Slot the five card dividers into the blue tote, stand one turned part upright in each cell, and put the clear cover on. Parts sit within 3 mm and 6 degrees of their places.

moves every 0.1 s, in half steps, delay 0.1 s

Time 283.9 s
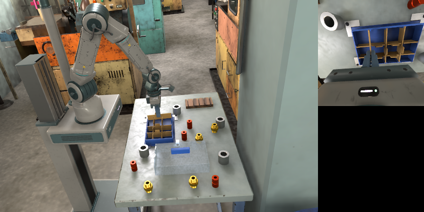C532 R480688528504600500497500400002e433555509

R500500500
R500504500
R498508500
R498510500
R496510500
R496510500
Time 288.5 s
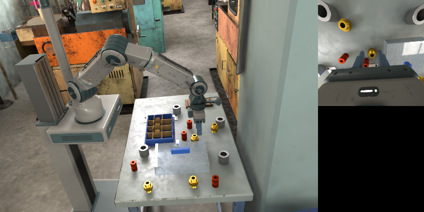C532 R526686487500600500498500400040e452581484

hold
hold
R496500500500504500500
R492500499500510500500
R484500498500518500500
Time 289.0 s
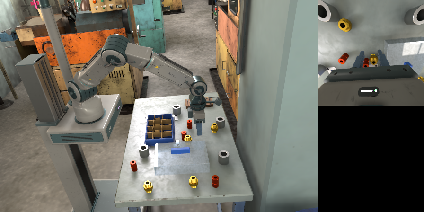C532 R526687487500600500497500400040e452581484

R476498497500526500500
R466498498500530500500
R464498498500532500500
R466500498500528500500
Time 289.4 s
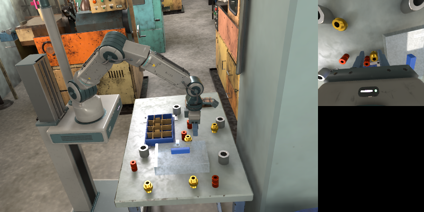C532 R522686487500600500481500402040e449577485

R474500497500524500500
R478500497500516500500
R484500498500508500500
R488500501
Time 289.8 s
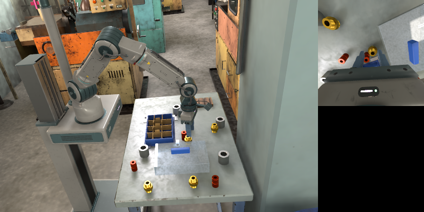C532 R516686486500600500464500407040e446574487

hold
R498500500
hold
hold
R500502500500504500500
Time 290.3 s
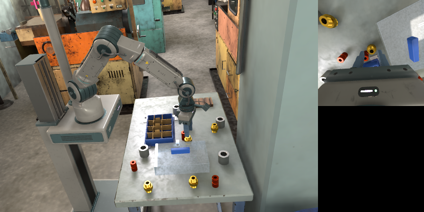C532 R514687486500600500464500407040e445573487

R498504500500508500500
R498506500500514500500
R496510500500516500500
R496514500500518500500
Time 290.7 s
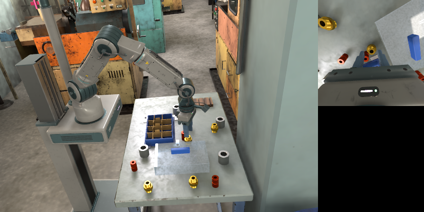C532 R514687486500600500457500410040e446573488

R496516500500516500500e504508496
R498522500500512500500
R498526500500508500500
R500522502
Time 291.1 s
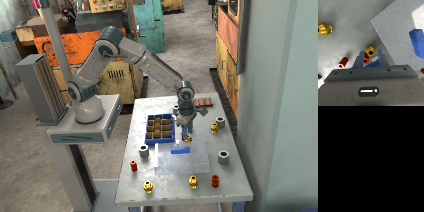C532 R513691486500600500449500414040e447574487

R500514500
hold
hold
hold
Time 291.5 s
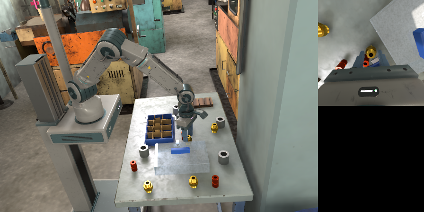C532 R513694486500600500448500415040e448576487

R500500500500500500478
hold
hold
hold
R500492500
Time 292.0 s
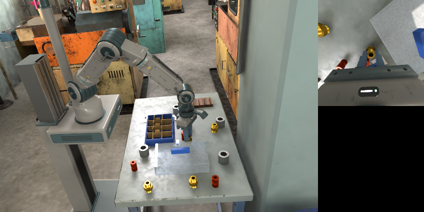C532 R513694486500600500448500415023e448576487

R500478500500500500494
R498452502
R493426505500498500500
R476420515500488500500
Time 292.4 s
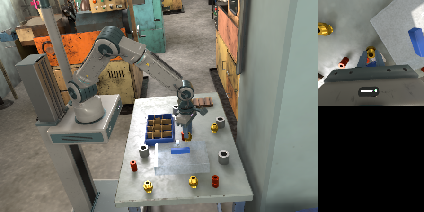C532 R513688486500600500448500415023e446573488

R452434533500476500500
R426460546500468500500
R411480558500464500500e439450525
R404494563500462500500e441456525
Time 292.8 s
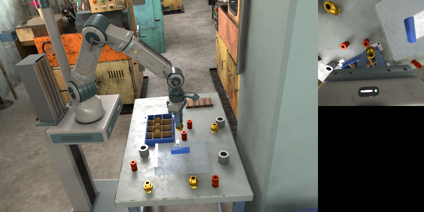C532 R502677493501600500463500407023e436563493

R402498563502460502500
R411500558502462502500
R426504548500468502500
R448512534500476500500
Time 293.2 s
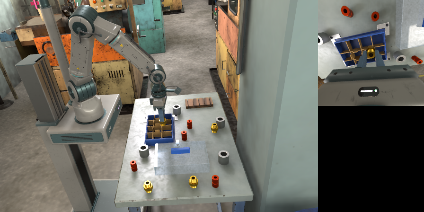C532 R482677506500600500491500400023e422553500

R467518520
R485516510502494500500
R494512503
hold
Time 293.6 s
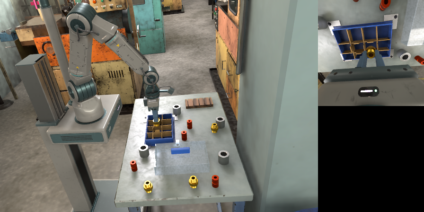C532 R477680509500600500498500400023e422553501

R500502500
hold
hold
R500504500
R500510498
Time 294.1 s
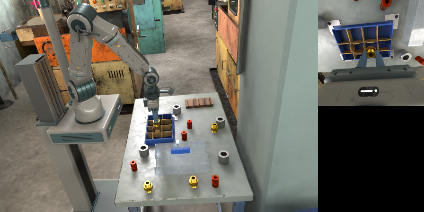C532 R477680509500600500498500400023e422553501

R500516500
R500520500
R500522500
R500522500
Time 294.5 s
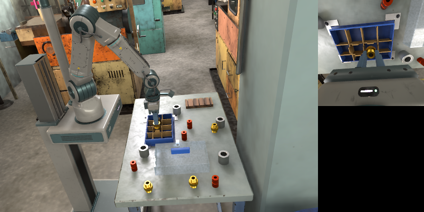C532 R477684509500600500498500400023e425554500

R500526500
R498528500
R500528500
R500522500
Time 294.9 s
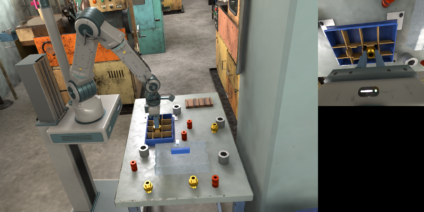C532 R477689509500600501498501400023e429557498

R500516500
R500508500
R500502500
R500500500
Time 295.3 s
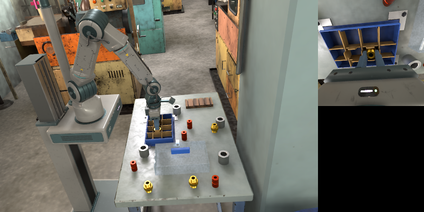C532 R478693509500600501498501400023e433559498

hold
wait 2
R500500500498502500510
R500500500498502500504
R500500500500500500500
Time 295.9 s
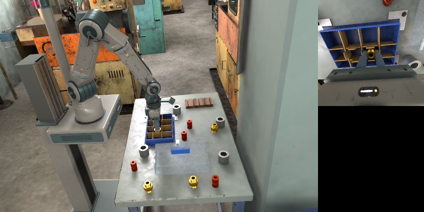C532 R478692509500600500497500400031e433559498

hold
hold
hold
R500500500
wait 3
R500486500
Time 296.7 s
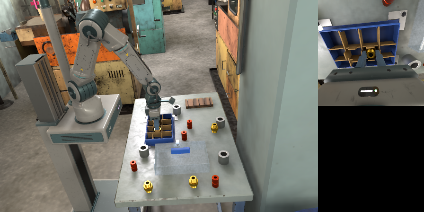C532 R478693509500600500497500400027e433559498

R500468500
R514460500
R534464498
R567476494500496500500
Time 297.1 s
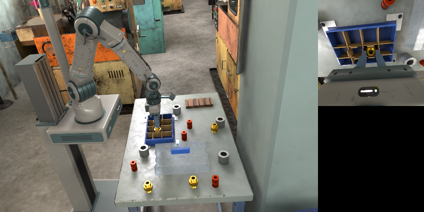C532 R480686509500600500497500400027e429556499

R591484493500494500513
R608492492500492500500
R612494493500492500500
R612496491500490500500e561552475
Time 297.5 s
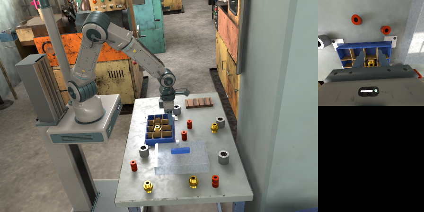C532 R498684507500600500502500400040e435561496

R612498491500490500500e561556477
R614498491500492500500e564560483
R614498493500492498500
R612498493500492498500
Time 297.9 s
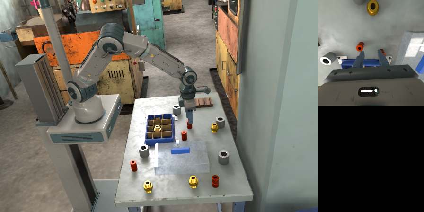C532 R520683506499600501508501400040e448572492

R608500492498492498500
R595506493498492500500
R579512495
R555516494500496498500
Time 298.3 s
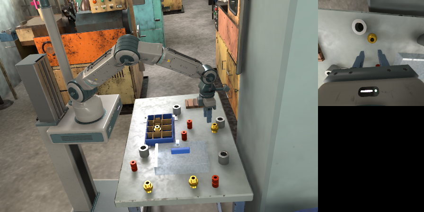C532 R541683505499600500513500401040e461585493

R533516496
R514512498
R506508501
hold
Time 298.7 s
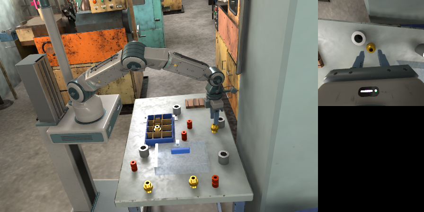C532 R547686504500600500515500401040e467592494

hold
hold
R500508500
R500520500
R498532500
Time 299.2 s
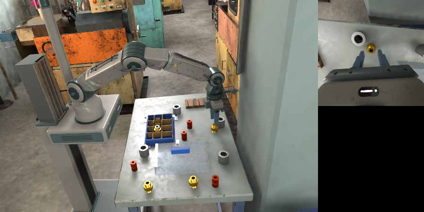C532 R547687504500600500515500401040e467593494

R500534500
R500526500
R500514500e503510494
R500506500e501506494
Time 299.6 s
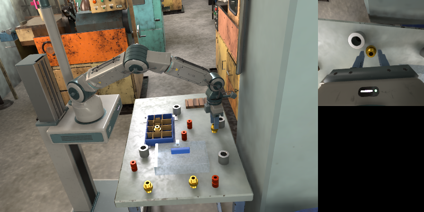C532 R547693504500600500515500401040e468596494

Re500504496
hold
R500498500500500500478
hold
